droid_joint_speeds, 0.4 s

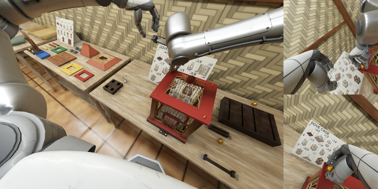R joints 110 40 -92 119 75 -89 125, 597 -3 278, 0 0 -100, 92 -39 0, 20, tips 16 33 134, 26 69 136, 6 69 136, -11 47 60. L joints 96 79 -70 118 98 -40 18, 634 150 431, 22 -26 -94, -60 72 -34, 42, tips 14 -22 134, 25 -80 135, 7 -80 135, -11 -80 131. Torso joints 670. Base. Camera 129 25 584, 61 20 -77, 31 -95 0

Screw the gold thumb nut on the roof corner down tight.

[-0.19, 0.42, 0.06, 0.21, -0.41, 0.84, -1.35, 0.70, -0.003, -0.014, 0.003, 0.000, 0.014, 0.000, 0.002, 0.015, -0.002, 0.000, -0.001, 0.014, 0.00, 0.00, 0.00, 0.00, 0.00, 0.00, 0.00, 0.60, 0.000, 0.000, 0.000, 0.000, 0.000, 0.000, 0.000, 0.000, 0.000, 0.000, 0.000, 0.000, -0.001, 0.000, 0.000, 0.000]
